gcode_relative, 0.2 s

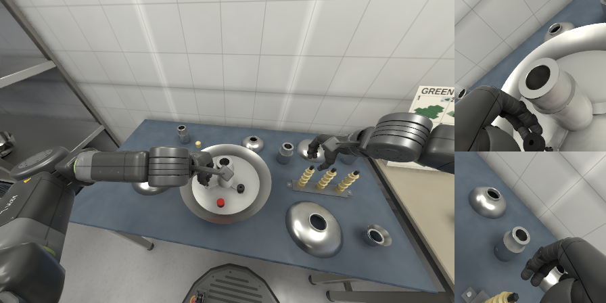R 503 -209 166, 0 0 -100, 97 25 0, 34, tips 15 22 125, 24 71 125, 7 71 125, -10 40 66, -21 39 59. L 401 139 140, 0 0 -100, -100 0 0, 16, tips 14 -30 124, 24 -60 126, 7 -63 125, -10 -42 56, -22 -42 51. Base. Head 10 39. Camera 150 14 556, 66 14 -74, 17 -98 -3

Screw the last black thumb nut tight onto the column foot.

T1 G91 G1 X0.0 Y0.0 Z0.0 A0.0 B0.0 C0.0 S33.8
T2 G91 G1 X0.0 Y-0.1 Z-4.1 A0.0 B0.0 C0.0 S1.8
